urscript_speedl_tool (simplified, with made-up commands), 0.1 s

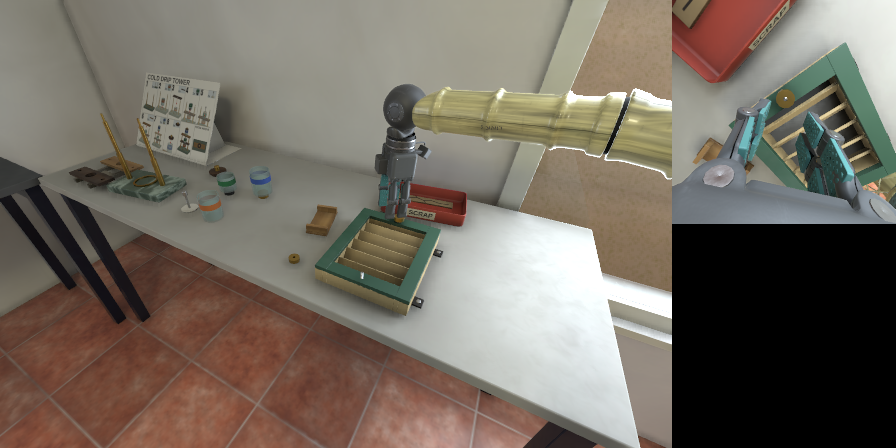R 138 400 626, 0 100 0, 17 0 -99, 45. Base. Camera 497, 0 59 81, 100 0 0

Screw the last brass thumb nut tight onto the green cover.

speedl(in_tool([-0.135, -0.004, -0.004, 0.04, 0.01, -1.98]), a=5)
rq_move(152)
set_base([0.000, 0.000, 0.00])
